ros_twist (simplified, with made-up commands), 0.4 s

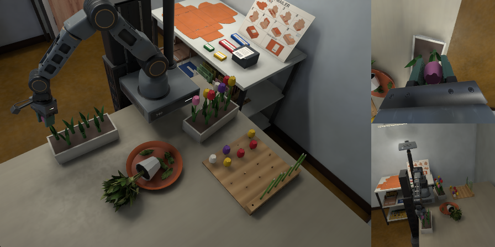R 13 -487 201, 8 -24 -97, -94 -34 1, 34. Base. Camera 895 -476 1058, -49 41 -77, 59 81 5

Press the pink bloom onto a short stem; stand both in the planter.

twist: {linear: {x: 0.000, y: 0.002, z: 0.000}, angular: {x: 0.00, y: 0.00, z: 0.00}}
gripper: {position: 0.047}
cmd_vel: {linear: {x: 0.000, y: 0.000}, angular: {z: 0.000}}
